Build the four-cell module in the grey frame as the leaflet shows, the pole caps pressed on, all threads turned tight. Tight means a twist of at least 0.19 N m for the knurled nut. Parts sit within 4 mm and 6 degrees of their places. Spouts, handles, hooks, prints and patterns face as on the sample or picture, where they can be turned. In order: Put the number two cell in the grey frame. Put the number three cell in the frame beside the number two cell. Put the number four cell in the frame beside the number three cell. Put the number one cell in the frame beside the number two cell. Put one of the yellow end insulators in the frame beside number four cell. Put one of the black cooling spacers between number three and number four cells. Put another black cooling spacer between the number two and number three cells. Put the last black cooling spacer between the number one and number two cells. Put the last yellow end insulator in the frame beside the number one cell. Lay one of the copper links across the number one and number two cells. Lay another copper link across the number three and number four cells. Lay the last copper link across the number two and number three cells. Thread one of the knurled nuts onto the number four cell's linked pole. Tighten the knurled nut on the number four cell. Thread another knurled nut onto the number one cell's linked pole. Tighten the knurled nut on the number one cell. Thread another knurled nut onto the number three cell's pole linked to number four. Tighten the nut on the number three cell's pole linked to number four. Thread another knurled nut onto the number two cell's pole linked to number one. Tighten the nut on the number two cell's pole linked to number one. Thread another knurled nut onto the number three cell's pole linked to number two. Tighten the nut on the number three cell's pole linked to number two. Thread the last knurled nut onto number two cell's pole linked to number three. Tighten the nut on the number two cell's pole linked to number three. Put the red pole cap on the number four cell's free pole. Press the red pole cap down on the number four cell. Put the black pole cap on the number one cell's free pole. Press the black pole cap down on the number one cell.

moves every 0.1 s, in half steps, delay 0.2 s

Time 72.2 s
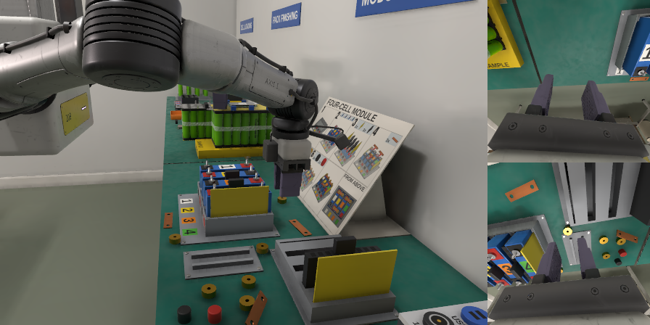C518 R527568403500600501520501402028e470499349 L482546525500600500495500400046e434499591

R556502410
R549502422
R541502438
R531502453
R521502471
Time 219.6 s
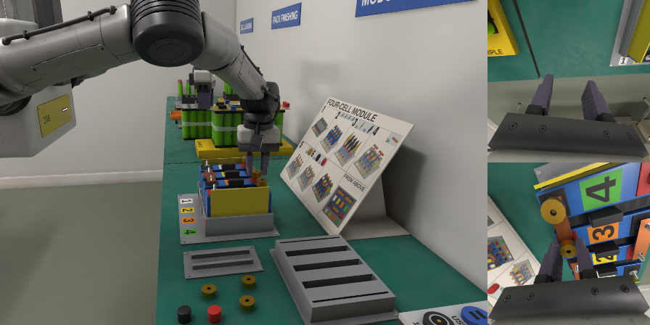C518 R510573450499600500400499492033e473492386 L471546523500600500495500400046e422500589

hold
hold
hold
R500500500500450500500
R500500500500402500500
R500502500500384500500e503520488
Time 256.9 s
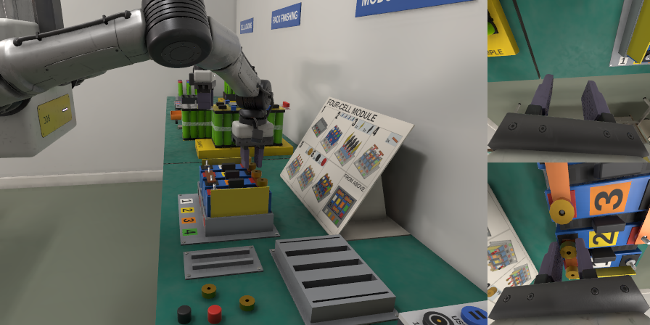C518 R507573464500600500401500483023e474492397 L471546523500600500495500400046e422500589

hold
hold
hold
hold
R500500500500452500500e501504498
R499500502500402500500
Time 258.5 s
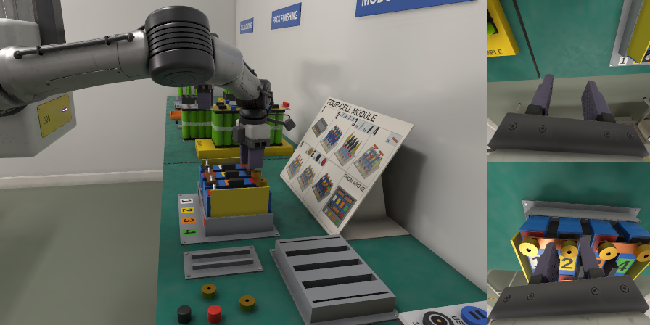C518 R507573464500600500562501422033e476502392 L471546523500600500495500400046e422500589

R500500500500382500500
R500500500500382500500e501508498
R500500500500384500500
R500498500500382500500
R500500500500382500500e501510496
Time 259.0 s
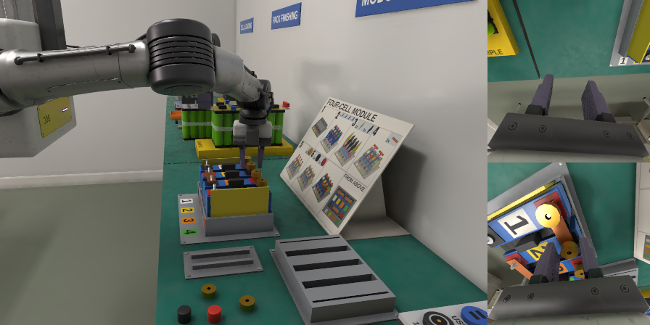C518 R507573464499600500598501520033e476506391 L471546523500600500495500400046e422500589

R500500500502390501483
R500500500500432500500
R501500498500476500500
hold
R500500500
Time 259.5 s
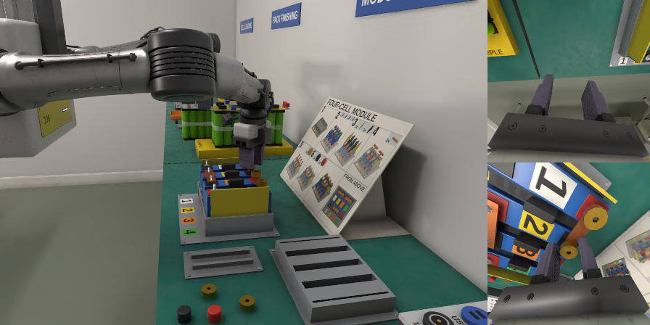C518 R507573464499600500559501581024e477508390 L471546523500600500495500400046e422500589

hold
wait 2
R500500500500544500500e499492502
R500500500500588500500
R500500500500606500500e499488504
R500500500498606499500
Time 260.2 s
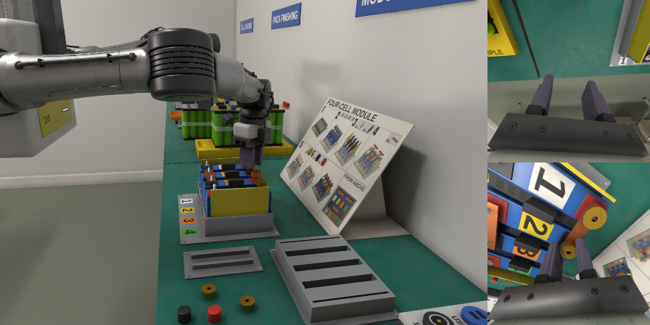C518 R507573464499600500575501566023e476507390 L471546523500600500495500400046e422500589

R500500500498606499500
R500500500500608500500e498484506
R500500500500608500500
R500500500500606500500
R500500500500606500500e498486506
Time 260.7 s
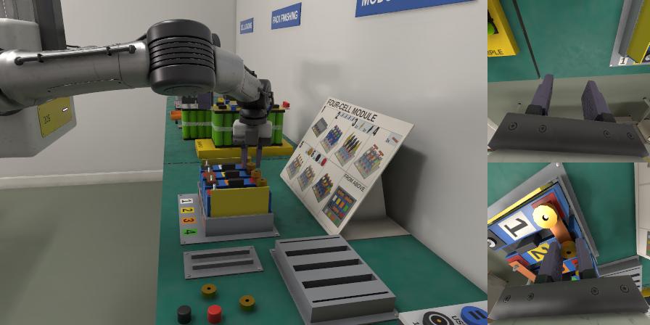C518 R507573464500600500596500473023e476503392 L471546523500600500495500400046e422500589

R500500500500608500500
R500500500498608499500
R500500500497608501500e497486508
R499500502500606500500
R499500502500606500500e497484508
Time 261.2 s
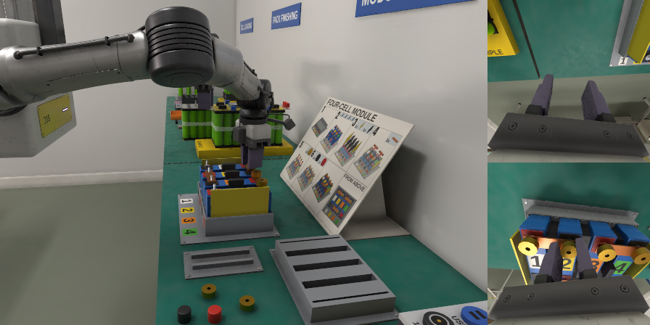C518 R507573464500600500530500404023e476500393 L471546523500600500495500400046e422500589

R499500502500608500500
R499500502500604500500e496480509
R499500502500586500500
R499500502500568500500
R499500502500560500500
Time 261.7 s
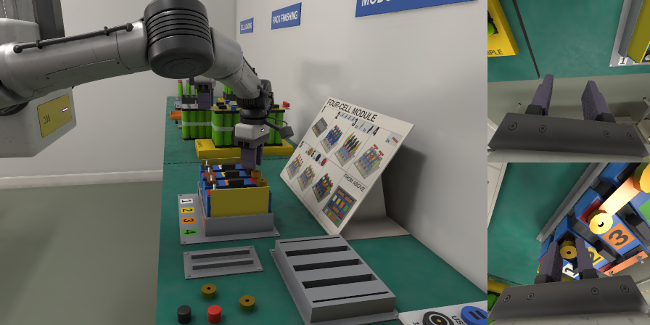C518 R507573463500600500434500425023e475496395 L471546523500600500495500400046e422500589

R500500500500556500490e496484509
R500500500500536500500
hold
R500500500
hold
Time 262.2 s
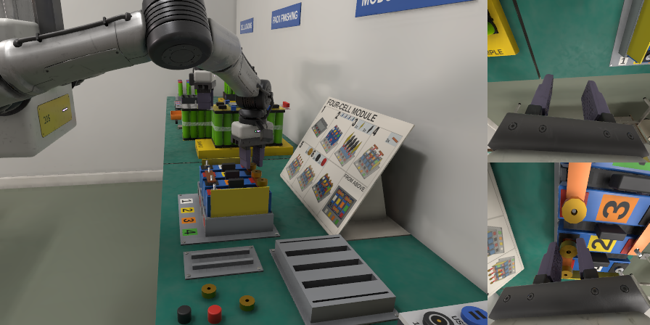C518 R507573464500600500411500455025e474493397 L471546523500600500495500400046e422500589

hold
hold
R500500500500502500510
R500500500500502500508
hold
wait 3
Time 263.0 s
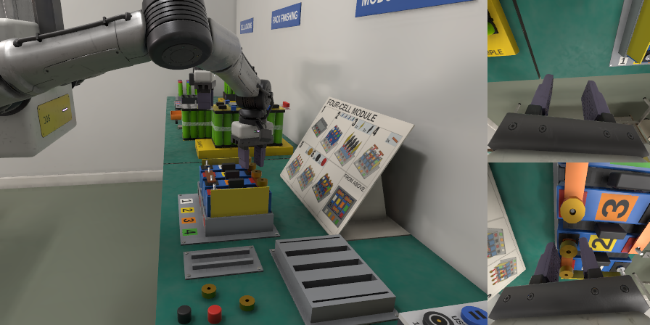C518 R507573464500600500410500455033e474493397 L471546523500600500495500400046e422500589

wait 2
R499480497500498500500
R498460492500492500507
R496448476500480500500
R492450457500466500500
R486470431500444500500
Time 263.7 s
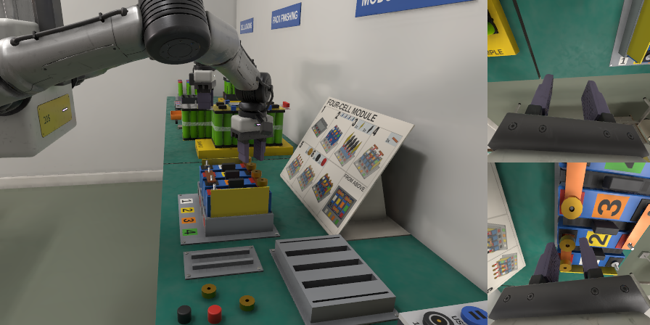C518 R506566462500600500414500449033e473490393 L471546523500600500495500400046e422500589

R481494411500426500500e484498411
R478516395499414502500e479510400
R478526388500406500500e474520394
R476530386500404500500
R476530386500402500500
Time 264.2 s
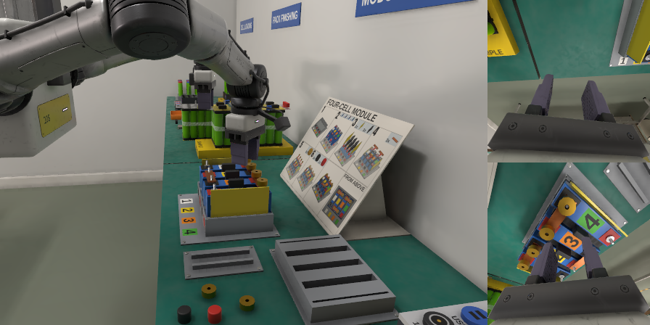C518 R501565437500600500466500406040e468490368 L471546523500600500495500400046e422500589

R476532386499402502500e454530398
R475532385499404502500e449528407
R476530386500404500500e440534406
R476530386500402500500e434554407
R476534386500402500500e427548411
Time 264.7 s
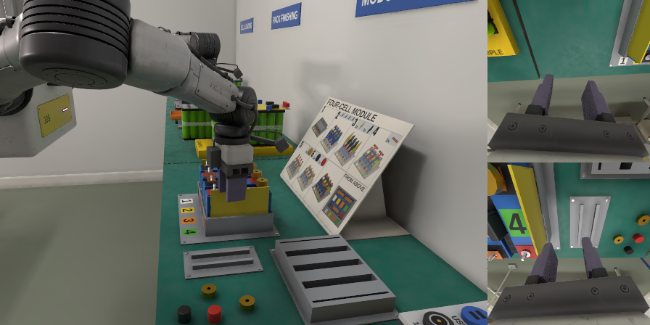C518 R494573407500600500553501415040e454499341 L471546523500600500495500400046e422500589

R477536389500406500500
R480542403498416499500
R483550420498430499500e446542455
R488554445500452500500e465538473
R494552470500472500500
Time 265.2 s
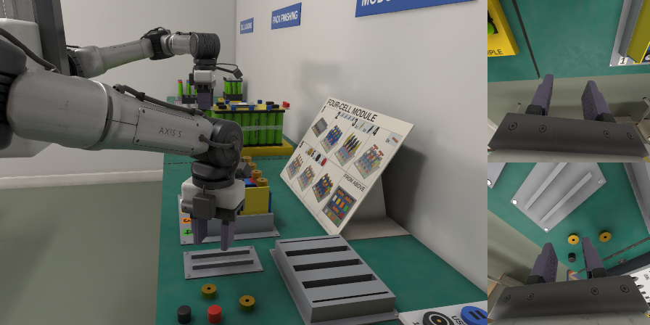C518 R488584379500600500598500480040e436511322 L471546523500600500495500400046e422500589

R499538487
R499524497500496500500
R500512500
hold
hold
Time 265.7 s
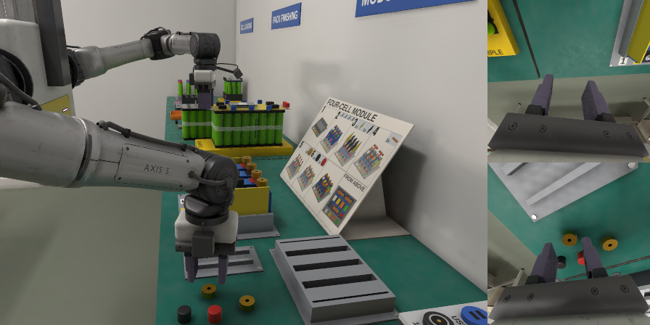C518 R487593375500600500600500493040e434515321 L471546523500600500495500400046e422500589

hold
R503516499498504499500
R503532499498506499500
R500534500500506500500
R500524500500504500500
hold
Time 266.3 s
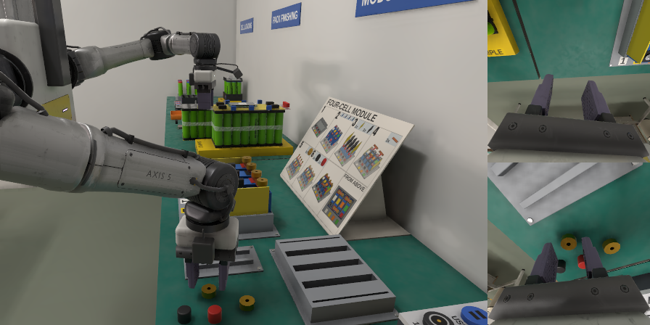C518 R488598375500600500600500490040e436517322 L471546523500600500495500400046e422500589

R500504500
R500500500500502500476
hold
R500500500500500500500
hold
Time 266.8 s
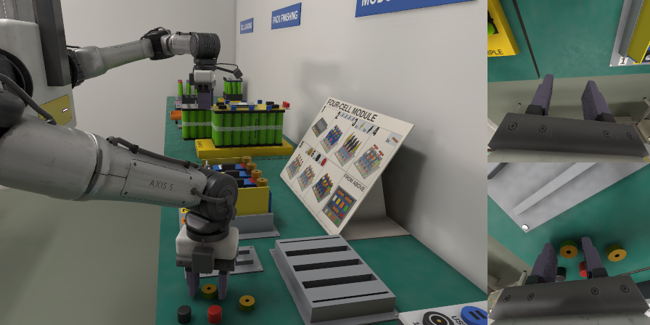C518 R488600375500600500599500488040e436517322 L471546523500600500495500400046e422500589

hold
hold
hold
hold
hold
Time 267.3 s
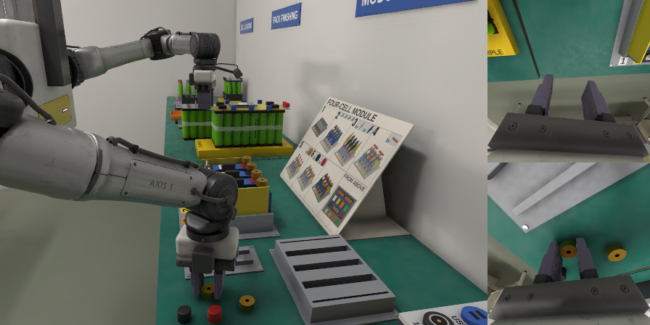C518 R488600375500600500599500488024e437517322 L471546523500600500495500400046e422500589

hold
R500482500
R500462500500498500500
R500436507500492500500
R499418516500482500500e492472497
R499418531500466500500
R498428547500448500500
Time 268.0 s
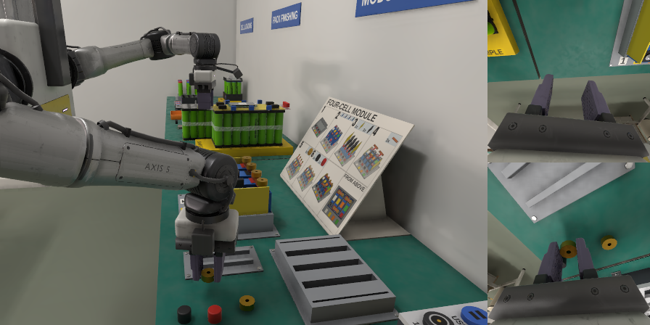C518 R487587376500600500600500495024e434514321 L471546523500600500495500400046e422500589

R496448564499430502500
R494464575500418500500
R492474581502410501500e548474541
R494478582502408501500
R494478582500406500500
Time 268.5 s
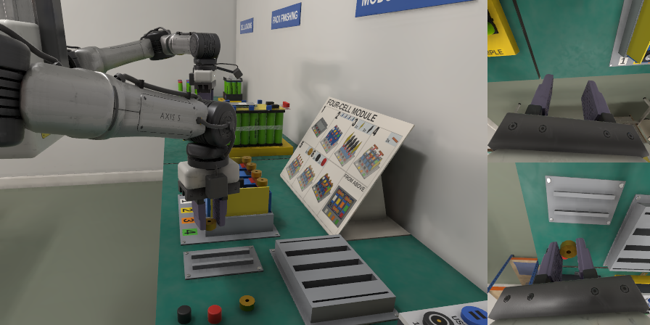C518 R486574393500600500582500558024e442507328 L471546523500600500495500400046e422500589

R492480581500408500500
R494478582500408500500e548480555
R494478582500408500500e545478556
R494476582502408501500e543482559
R495478580502408501500e540486562
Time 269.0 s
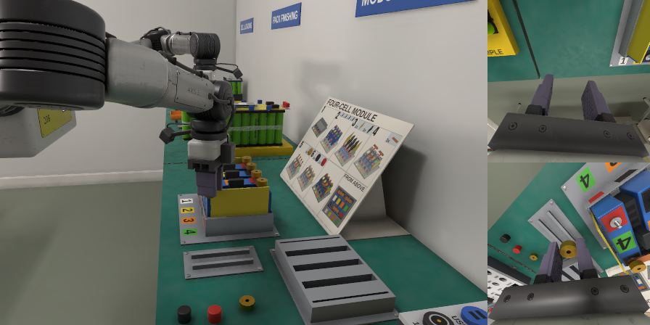C518 R484568418500600499500501600024e456502342 L471546523500600500495500400046e422500589

R495478580500410500500e539488564
R495480578500412500500e535488563
R496488569500422500500e529492557
R494498556502434501500e523500549
R495512544502448501500
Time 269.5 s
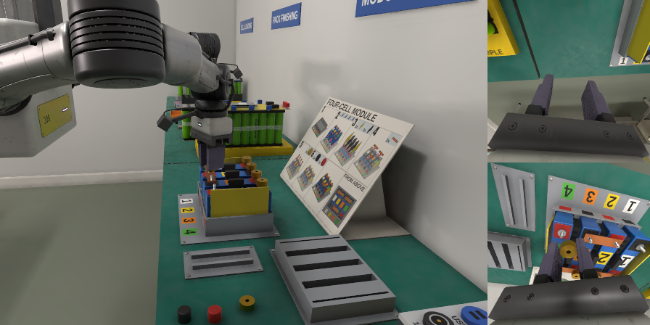C518 R483563437500600499433500574024e466499359 L471546523500600500495500400046e422500589

R497522534501462498500
R500522519501478498500
R500518507
R500510500
hold
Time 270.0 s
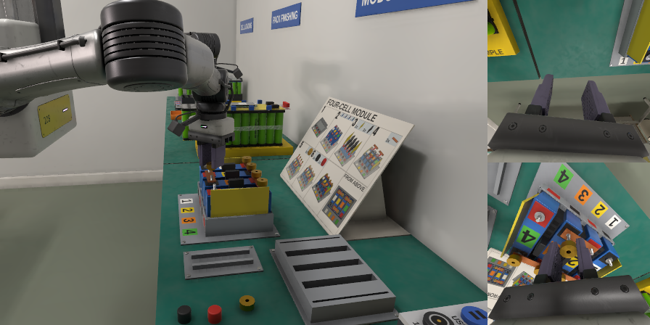C518 R483568444500600500414500551024e470502366 L471546523500600500495500400046e422500589

hold
R500500500
hold
R499508497500496500500
R499514497
R500516500500498500500
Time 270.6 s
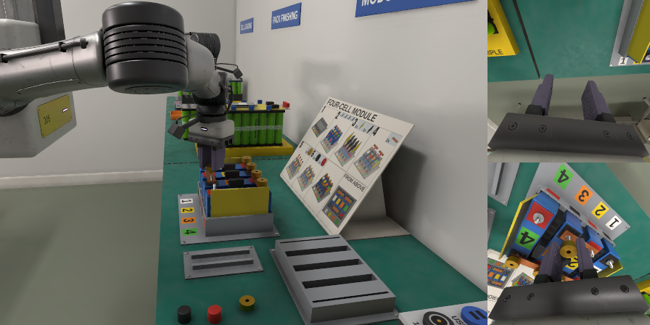C518 R483569444500600500413500550024e470502366 L471546523500600500495500400046e422500589

R500514500
R500512500
R500510500
hold
hold
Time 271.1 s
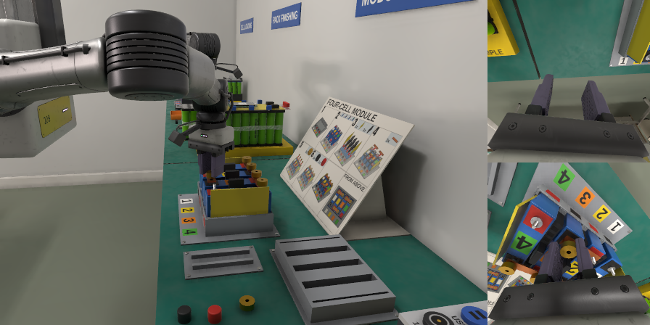C518 R483572444500600500413500549023e470504366 L471546523500600500495500400046e422500589

R500504500500548500491e501496503
R500504500499598502500
R500504500499620502500e501496506
R500504500500622500500
R500504500500622500500e499490504
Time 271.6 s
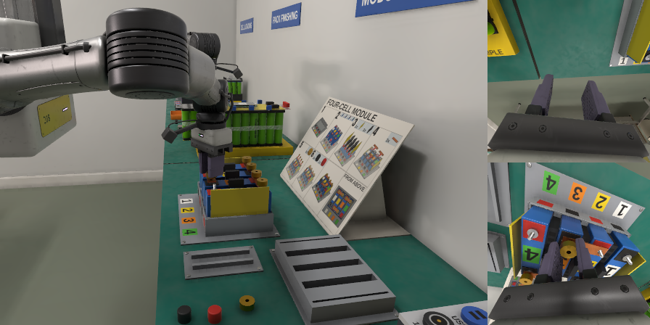C518 R483572444500600500464500593023e470503366 L471546523500600500495500400046e422500589

R500504500500622500500
R500504500500622500500
R500504500500622500500e501496503
R500504500500622500500
R500504500500622500500e499492504
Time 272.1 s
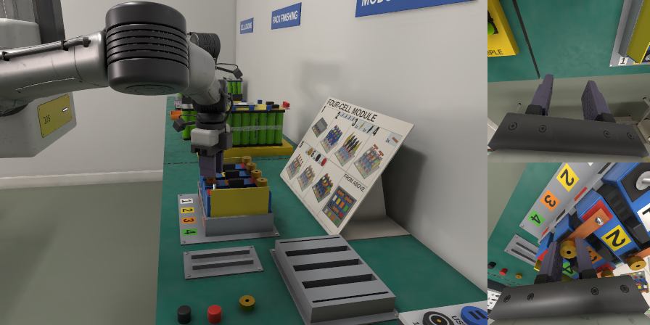C518 R483572444500600500560500580023e470502367 L471546523500600500495500400046e422500589

R500504500499624502500
R500504500499622502500
R500504500500622500500e501494503
R500504500500622500500
R500504500500622500500e499490504
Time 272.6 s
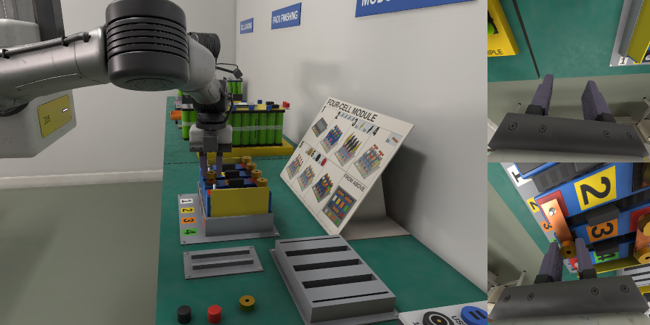C518 R483572444500600500595500470023e470500368 L471546523500600500495500400046e422500589

R500504500500622500500
R500504500500622500500e499490504
R500504500500622500500
R500504500500622500500e499490504
R500504500500622500500
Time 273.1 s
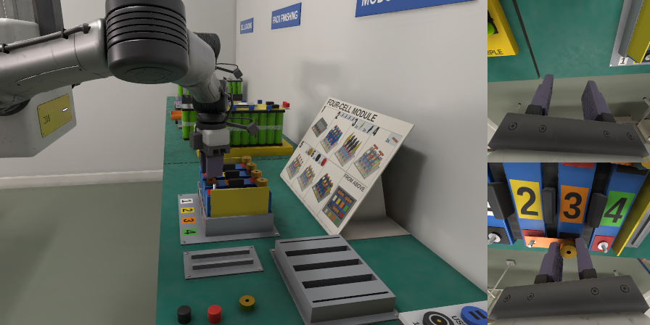C518 R483572444500600500515500401023e470497369 L471546523500600500495500400046e422500589

R500504500500622500500e499492504
R500504500500622500500e498488506
R500504500500622500500
R500504500500614500510e499492504
R500504500500574500500
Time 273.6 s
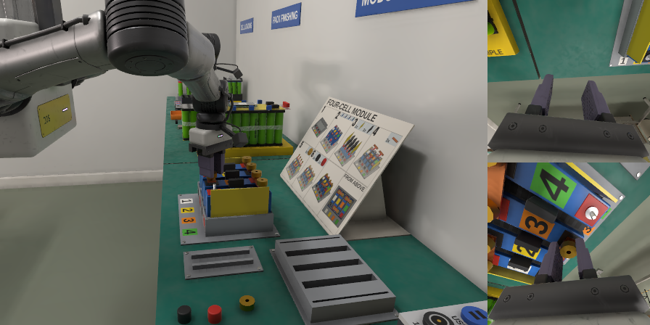C518 R483572444500600500424500435023e469495370 L471546523500600500495500400046e422500589

hold
hold
hold
hold
hold
hold
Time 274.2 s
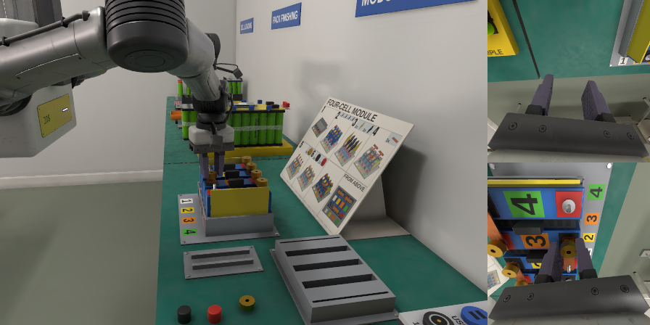C518 R483572444500600500407500462023e469494370 L471546523500600500495500400046e422500589

hold
hold
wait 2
R500500500500452500500e500500500
R500500500500402500500
R500500500500382500500
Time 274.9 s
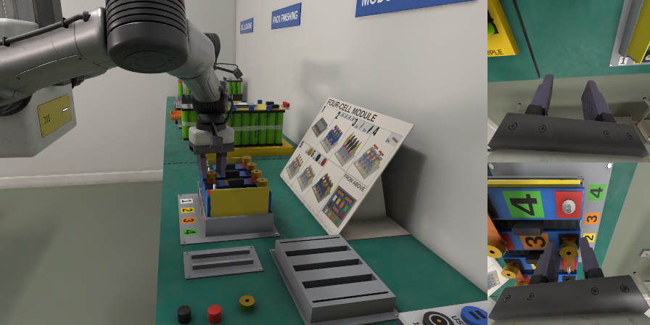C518 R483573444500600500413500450033e469494370 L471546523500600500495500400046e422500589

R500500500500380500500e501508496
R500500500500378500500
R500500500500378500500
R500500500500380500500e501508496
R500500500500380500500
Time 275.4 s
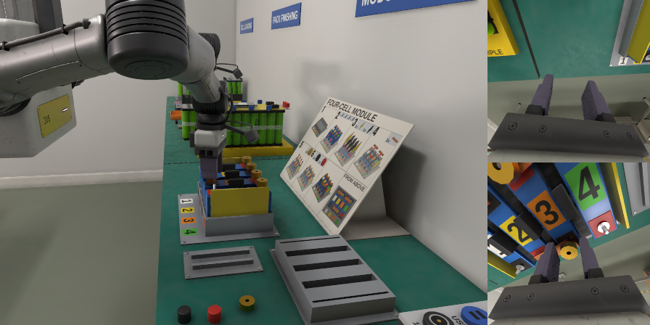C518 R483573444500600500507500400033e470497369 L471546523500600500495500400046e422500589

R500500500500378500500
R500500500500378500500e501508498
R500500500500380500500
R500500500500380500500
R500500500500380500500e501508498
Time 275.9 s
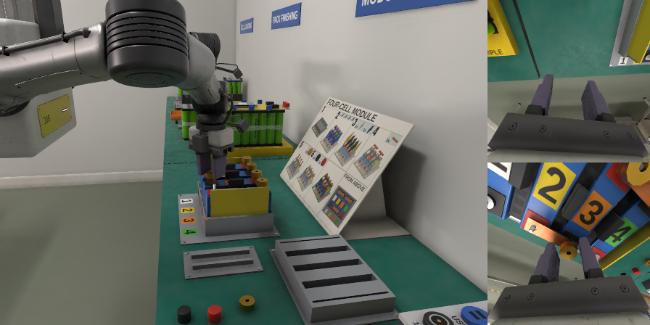C518 R483572444500600500593500463033e470499368 L471546523500600500495500400046e422500589

R500500500500380500500
R500500500500378500500e500502500
R500502500500380500500
R500500500500380500500
R500500500500378500500e501508498
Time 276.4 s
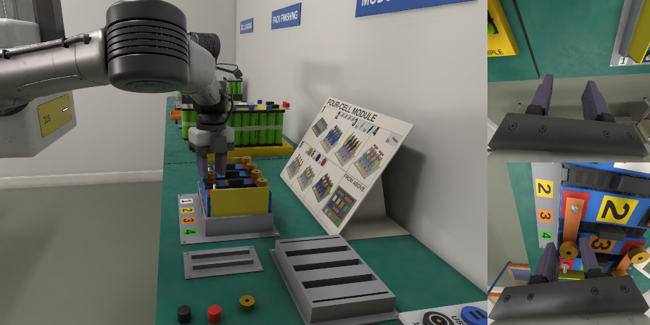C518 R483573444500600500574500567033e470501367 L471546523500600500495500400046e422500589

R500498500501378498500
R500500500501380498500e499502497
R500500500500380500500
R500500500500378500500
R500500500500380500500e500502500
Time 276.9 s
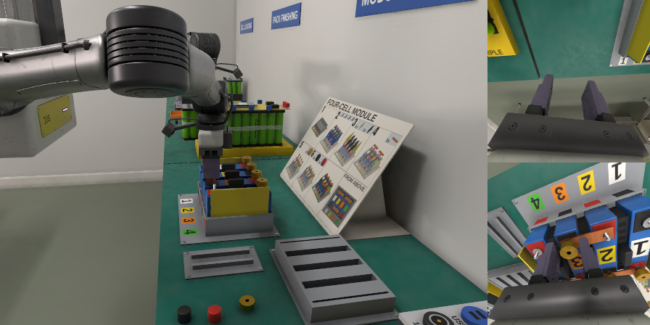C518 R483572444500600500471500596033e470503367 L471546523500600500495500400046e422500589

R500500500500388500483
R500500500500430500500
R500500500500474500500
hold
hold
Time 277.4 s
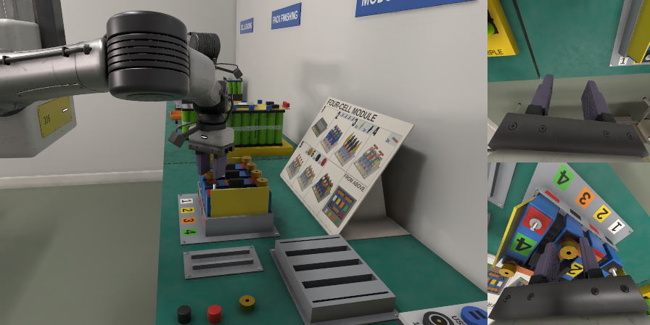C518 R483573444500600500413500549033e470504366 L471546523500600500495500400046e422500589

hold
hold
hold
hold
R500500500500500500490
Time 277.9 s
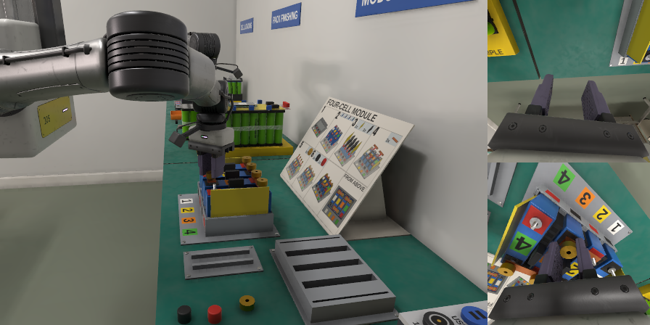C518 R483572444500600500413500549023e470504366 L471546523500600500495500400046e422500589

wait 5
R500500500500550500500
R500500500500600500500e500496500
R500500500500618500500
R500500500500620500500e499488504
R500500500500622500500
R500500500500620500500
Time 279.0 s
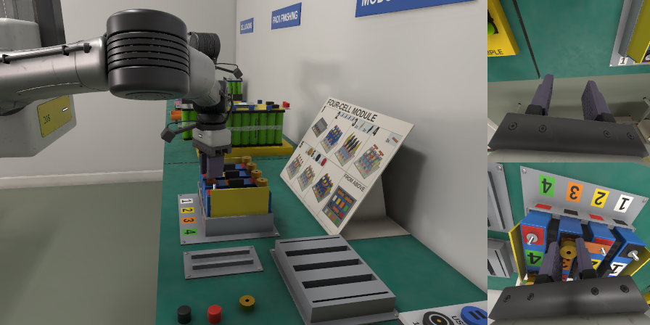C518 R483572444500600500464500593023e470503367 L471546523500600500495500400046e422500589

R500500500500620500500e499492502
R500500500500622500500
R500500500500622500500
R500500500500620500500e501494503
R500500500500620500500
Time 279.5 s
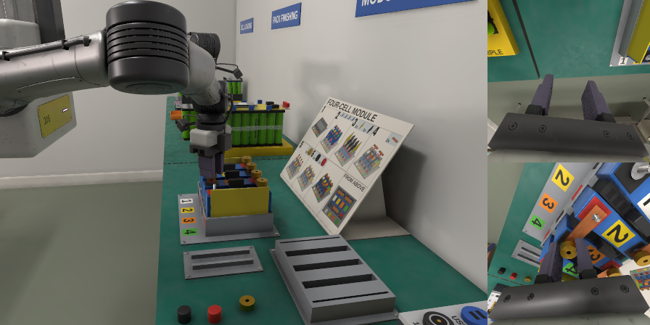C518 R483573444500600500569500573023e470502367 L471546523500600500495500400046e422500589

R500500500500620500500e499488504
R500500500500620500500
R500500500500622500500e499492502
R500500500500622500500
R500500500500620500500e499490504
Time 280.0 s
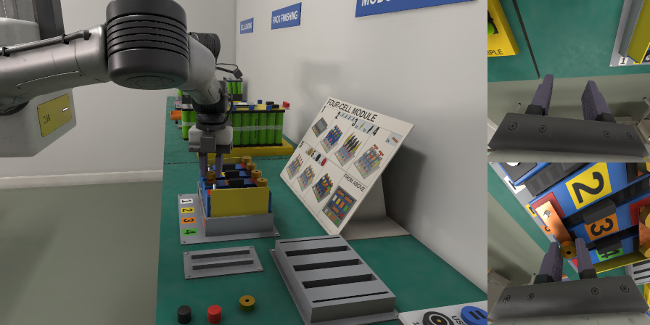C518 R483573444500600500595500470023e470500368 L471546523500600500495500400046e422500589

R500502500500620500500
R500502500500620500500e498486506
R500502500500620500500
R500502500500620500500
R500502500500620500500e499490502
